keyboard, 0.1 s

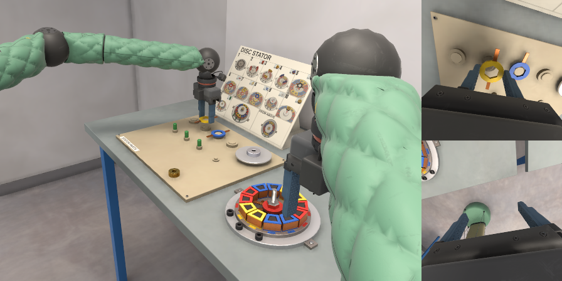R 151 313 383, 0 100 0, 57 0 -82, 110. L -7 524 1270, 0 100 0, 58 0 -82, 50. Camera 1437, 1 44 90, 100 -2 0

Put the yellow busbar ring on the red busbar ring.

L> d8 r9 s23 x9
